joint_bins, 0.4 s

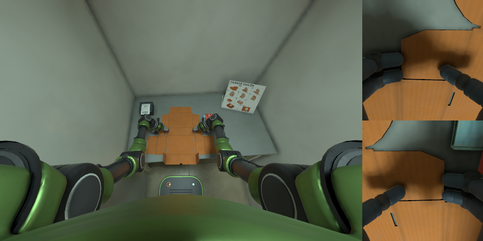R joints 4 16 56 45 -79 74, 531 -166 782, 0 7 -100, 1 -100 -7, 44, tips 0 -30 129, 12 31 131, -12 31 131. L joints 5 15 56 45 -79 74, 529 170 782, 0 -7 -100, 1 -100 7, 44, tips 0 30 129, 12 -31 130, -12 -31 130. Torso joints 755. Base. Head 0 60. Camera 99 0 1744, 50 0 -87, 0 -100 0

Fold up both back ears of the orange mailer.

129 126 136 129 123 132 85 128 128 128 128 127 128 128 128 128 128 125 137 128 123 132 84 128 128 128 128 129 128 128 130 128 128 128 128 128 128 128
